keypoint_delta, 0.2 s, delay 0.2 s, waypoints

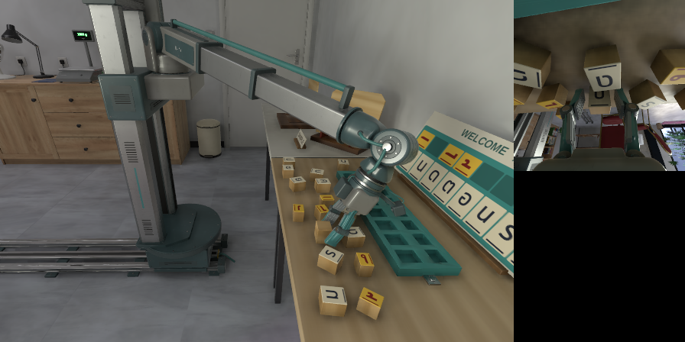R 173 396 477, -41 91 3, -6 0 -100, 50. Base. Camera 421, 1 46 89, 100 -1 0

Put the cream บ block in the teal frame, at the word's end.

R519509499468484502468484502 B500500500
